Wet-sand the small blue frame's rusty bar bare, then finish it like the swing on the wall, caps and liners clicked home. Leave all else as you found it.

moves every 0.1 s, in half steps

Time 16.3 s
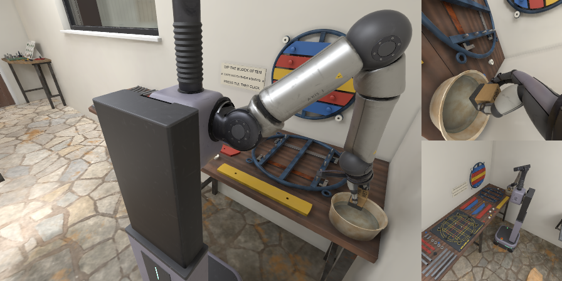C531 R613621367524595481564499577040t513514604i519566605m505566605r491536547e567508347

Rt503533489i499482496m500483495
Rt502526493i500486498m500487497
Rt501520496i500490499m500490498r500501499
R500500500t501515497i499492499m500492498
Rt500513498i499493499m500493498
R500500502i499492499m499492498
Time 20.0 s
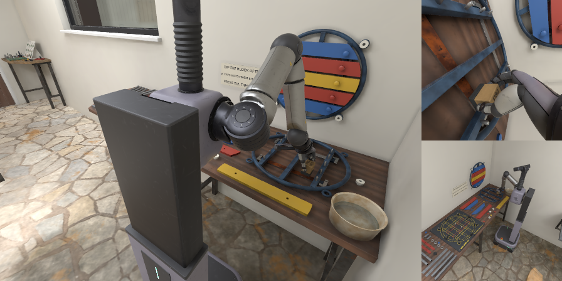C531 R599635421524595480564501577040t513513605i520565605m505565605r491536547e554522414

R482568510t502524494i499488498m500489497
R434550550t501518497i499491499m499492498
R423544556t502516498i500494500m500494500e456534543
R468532523t504519497i499492499m500492499e504520507
R530532467t505524496i499491499m500490498
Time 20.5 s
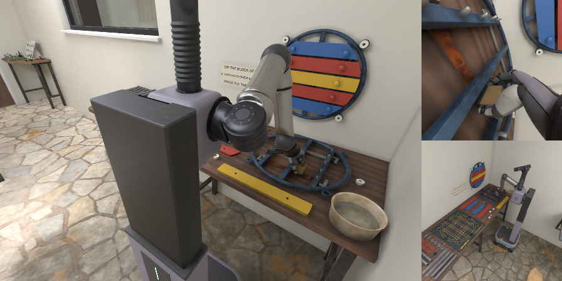C531 R592641427526595481564498577041t508511604i520564605m505565605r492537546e550528421

R583530426t506531492i499487497m500486496
R566530440t506538488i499483496m499483494r500500501
R474530515t505540487i499482496m499483494
R421530556
R448530535t506538488i498483496m500484494
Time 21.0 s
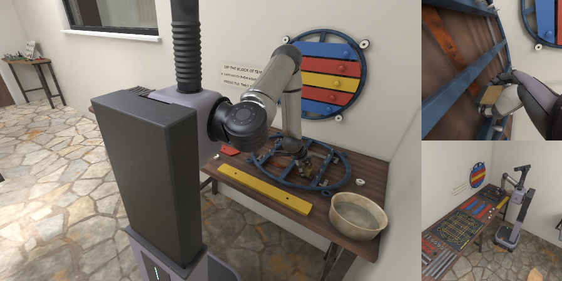C531 R597641424527594481564497577040t508511604i520563605m505564605r492536547e554528418

R512530479t506533491i499486497m500486496
R572530431t506526495i499490498m500489497r499500500
R558530444t505520497i499493499m500492498
R473530516t503516498i499494499m500494499
R421530554t502515498i500495499m500495499
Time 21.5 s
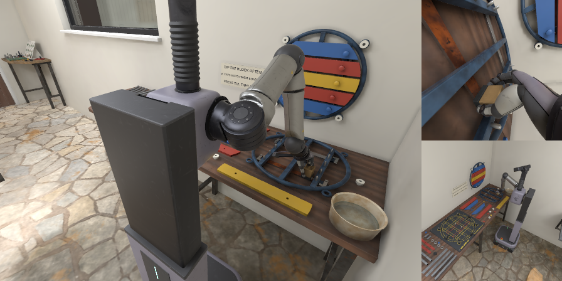C531 R600641422527594481564498577041t511511604i519564605m505564605r492536546e558528416

R448530535t503520497i500492499m500492498
R510530480t505529493i499487497m500487496
R572530431t507540486i498481495m499481493
R560530443t506542485i498480495m499481493
R473530516
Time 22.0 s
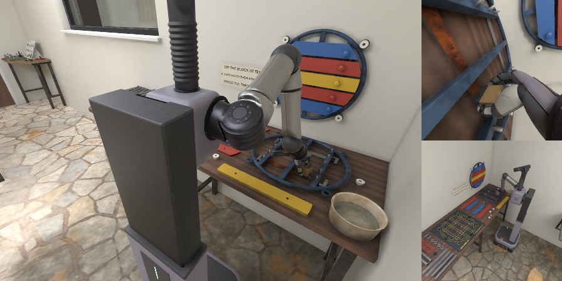C531 R599641422527594481563498577040t512512604i519564605m505564605r491536546e559528415

R421530556t505540486i499481496m500482494
R448530535t505536489i499484496m500484495
R514502497498500500500t505531492i499486497m500486496
hold
hold
